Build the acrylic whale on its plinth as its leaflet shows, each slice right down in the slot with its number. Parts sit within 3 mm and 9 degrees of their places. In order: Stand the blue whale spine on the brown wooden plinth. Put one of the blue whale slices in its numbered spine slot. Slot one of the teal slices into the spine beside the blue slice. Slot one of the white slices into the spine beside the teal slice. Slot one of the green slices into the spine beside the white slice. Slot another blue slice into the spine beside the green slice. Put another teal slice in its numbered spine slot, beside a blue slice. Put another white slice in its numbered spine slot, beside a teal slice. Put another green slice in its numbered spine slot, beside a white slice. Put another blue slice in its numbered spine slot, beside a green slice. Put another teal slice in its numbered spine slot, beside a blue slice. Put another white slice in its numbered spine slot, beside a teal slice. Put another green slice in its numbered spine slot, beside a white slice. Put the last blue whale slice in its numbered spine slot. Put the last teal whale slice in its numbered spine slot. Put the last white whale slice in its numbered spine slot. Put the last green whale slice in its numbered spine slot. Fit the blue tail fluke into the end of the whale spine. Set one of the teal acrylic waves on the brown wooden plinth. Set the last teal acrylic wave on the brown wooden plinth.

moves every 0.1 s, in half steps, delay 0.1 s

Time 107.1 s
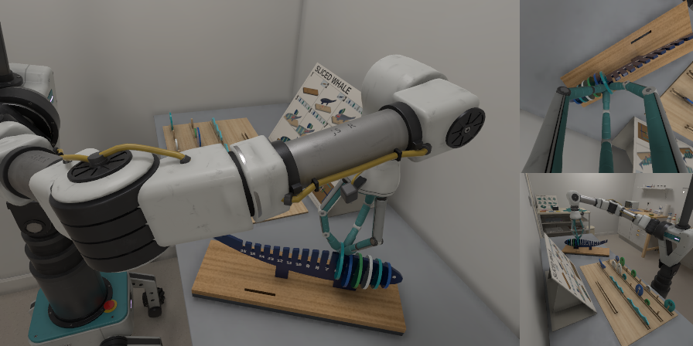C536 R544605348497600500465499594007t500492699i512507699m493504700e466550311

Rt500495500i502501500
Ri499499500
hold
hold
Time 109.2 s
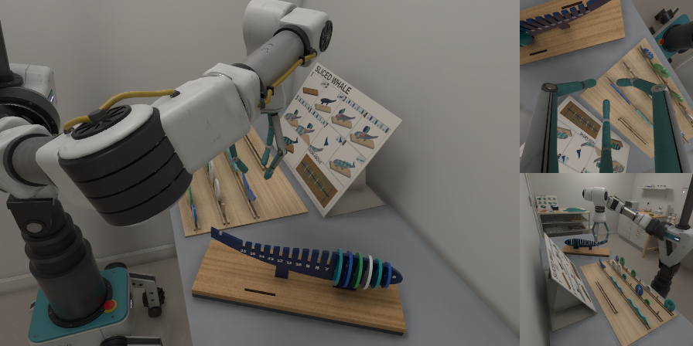C536 R503598398499600499440500580046t500471699i526514700m475515700e468542318

R396500623502476500500e527472572
R396510619502478500500
R400522615502482500500
R413544601502486500500
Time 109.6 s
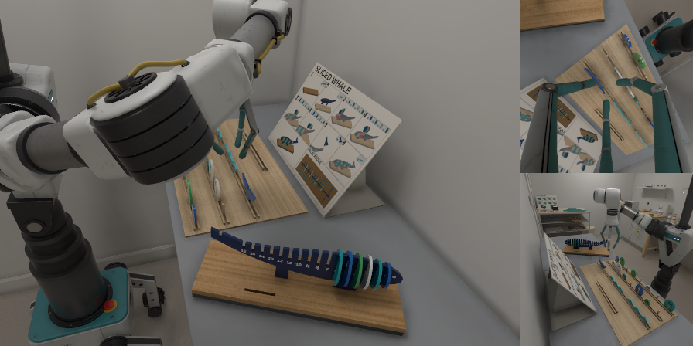C536 R486598418500600499429500570046t500471699i526514700m475515700e474536333

R427562583
R449572559502494500500
R468568536
R482554518
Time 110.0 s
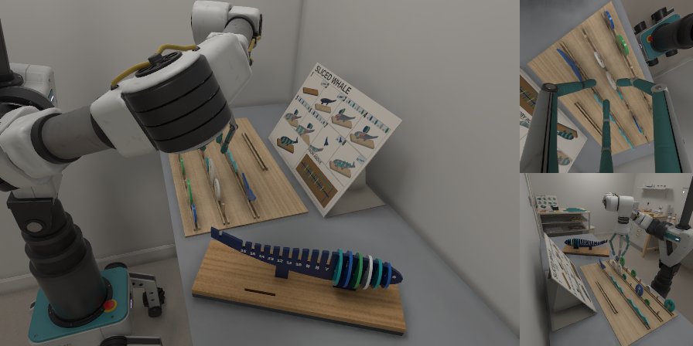C536 R475607430500600500425500567046t500471699i526514700m475515700e478537343

R490534508
R494518504500500500500
hold
R498502502
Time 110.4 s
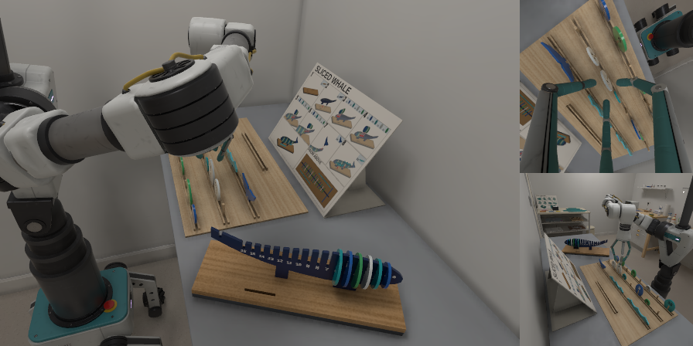C536 R474613432500600500425500566046t500471699i526514700m475515700e479539343

hold
hold
hold
R498508502t500504500i495498500m505497500
R498518502
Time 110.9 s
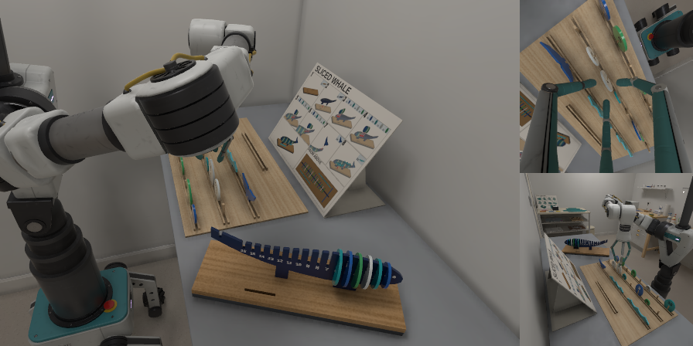C536 R474614432500600500425500566046t500471699i525514700m475515700e479539343

R498526502t500504500i496498500m505497500
R498526502t500504500i496497500m505497500e504512498
R498522502t500504500i496497500m505497500e502506494
R498516502t500504500i496497500m505497500
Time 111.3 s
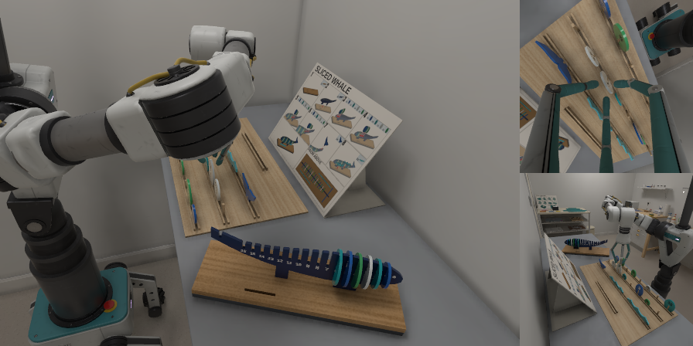C536 R474618432500600500425500566029t500478699i518511699m483510700e479540344

Rt500504500i496498500m505497500
Rt500504500i496498500m505497500
Rt500504500i496498500m505497500
Rt500504500i496498500m505497500
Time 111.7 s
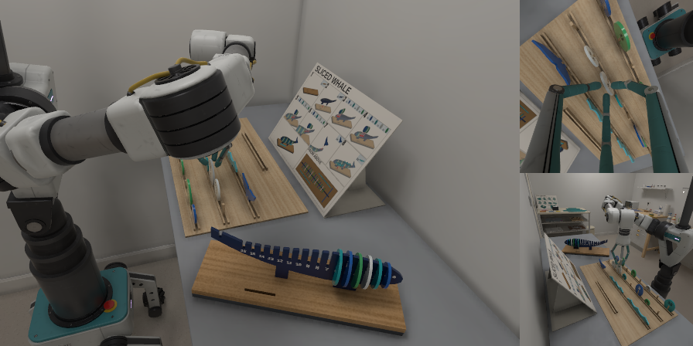C536 R474619432500600500425500566018t500483699i514508699m489506700e479540344

Rt500504500i496498500m505497500
Rt500504500i496498500m505497500
Rt500504500i496497500m505497500
Rt500504501i499500500m501500500
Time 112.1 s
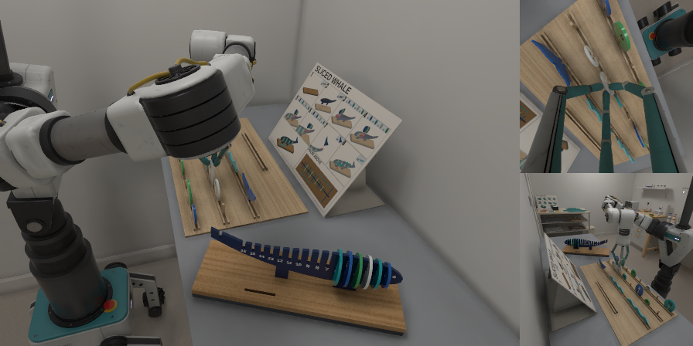C536 R474619432500600500425500566007t500488699i510506700m494503700e479540344

Rt500504500
R498498500t500505500
Rt500506499m501500499
Rt500505500
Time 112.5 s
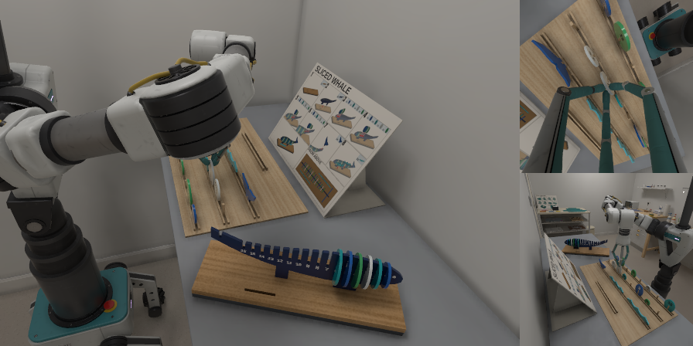C536 R474619432500600500425500566005t500493700i511507700m493504700e479540344

R498494502t500502499i494496498m506497498
R498480502t500506497i488492495m512493495
R498458502t500511495i482488492m517490492
R498424502t500512495m517491492
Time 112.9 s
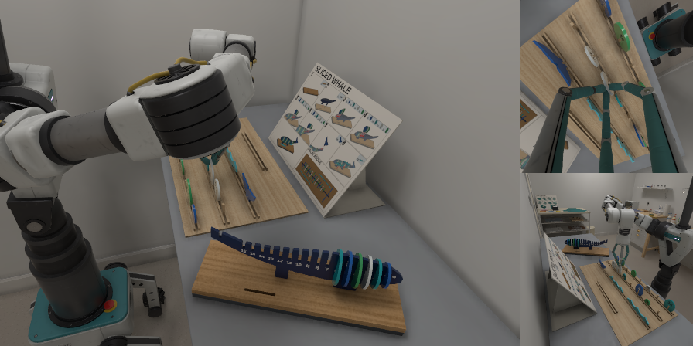C536 R474617432500600500425500566001t500495699i509506699m495502699e479540344

R498394500i483490493
R502368494
R508358484500502500500
R522362468500504500500
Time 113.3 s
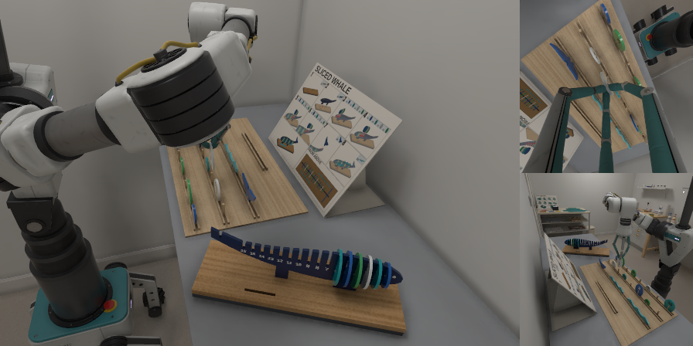C536 R475600431500600500425500566001t500495699i509506699m495502699e476534343

R537376448500508500500
R555406425500512502500e471488442
R569434407500516502500e471502428
R582462391500520502500
